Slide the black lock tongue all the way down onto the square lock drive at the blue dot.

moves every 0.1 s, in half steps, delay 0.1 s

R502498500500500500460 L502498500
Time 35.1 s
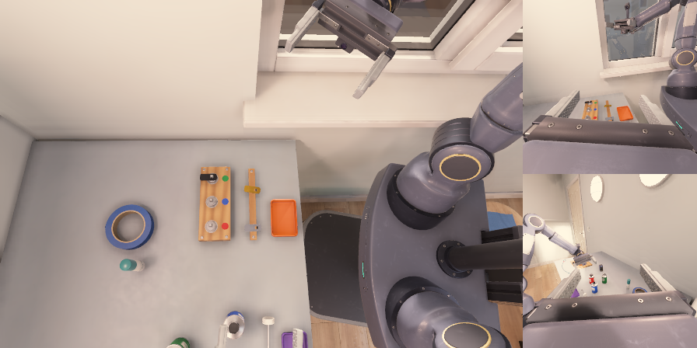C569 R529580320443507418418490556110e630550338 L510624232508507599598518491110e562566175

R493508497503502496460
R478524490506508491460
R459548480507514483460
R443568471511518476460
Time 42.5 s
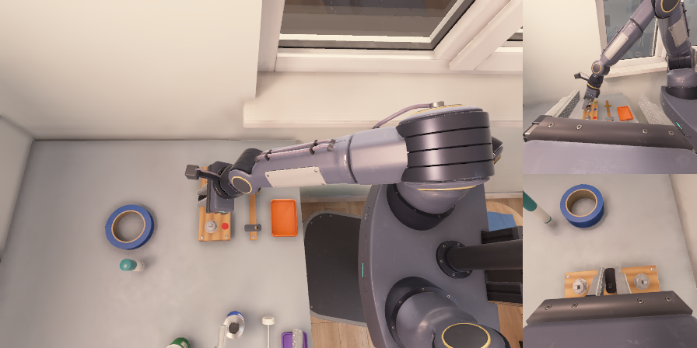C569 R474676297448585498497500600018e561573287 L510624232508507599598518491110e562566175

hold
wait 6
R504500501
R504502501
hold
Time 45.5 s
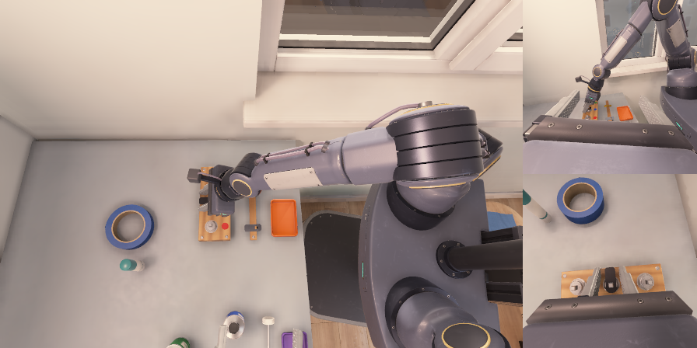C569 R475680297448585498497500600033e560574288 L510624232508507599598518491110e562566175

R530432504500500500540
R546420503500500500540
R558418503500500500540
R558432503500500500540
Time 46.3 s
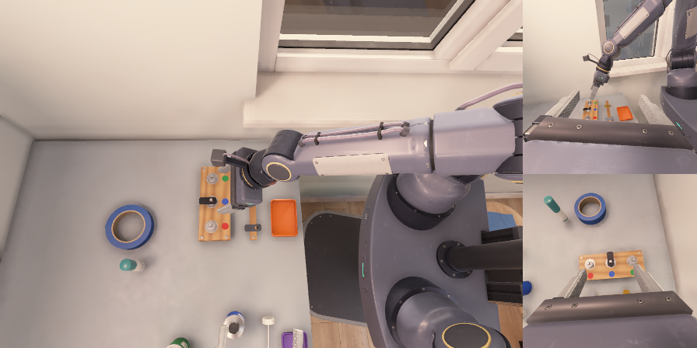C569 R489657297448585498496500600093e581559285 L510624232508507599598518491110e562566175

hold
hold
hold
hold
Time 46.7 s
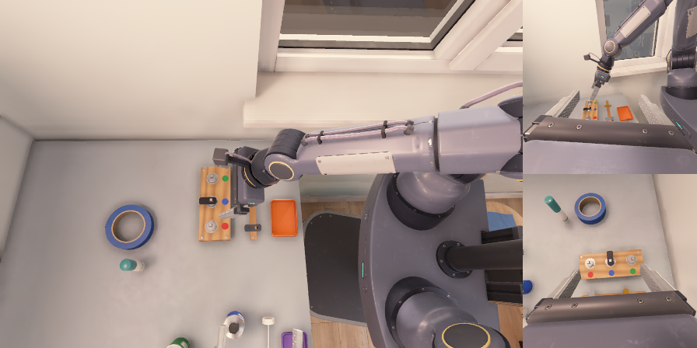C569 R490656298448585498496500600110e582559285 L510624232508507599598518491110e562566175

hold
hold
hold
hold
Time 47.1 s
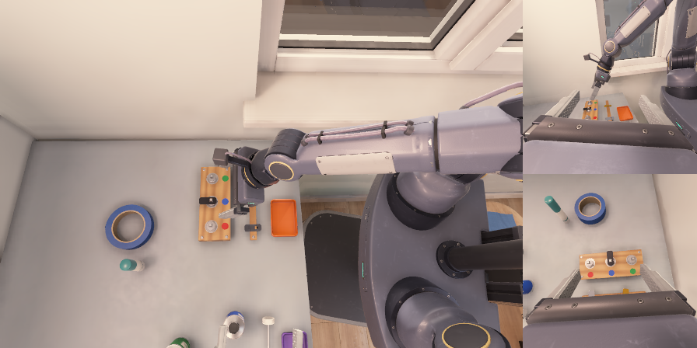C569 R490656297448585498496500600110e582559285 L510624232508507599598518491110e562566175

hold
hold
hold
hold
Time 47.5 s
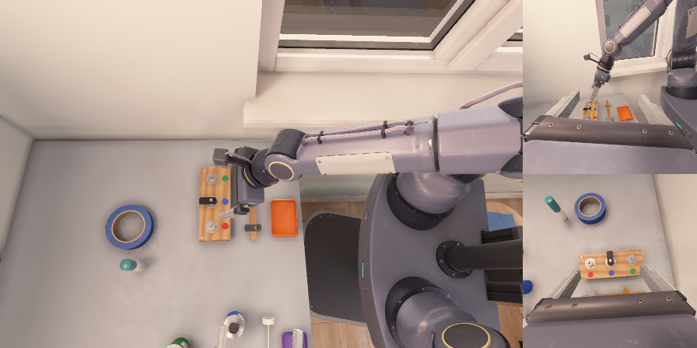C569 R490656297448585498496500600110e582559285 L510624232508507599598518491110e562566175

done
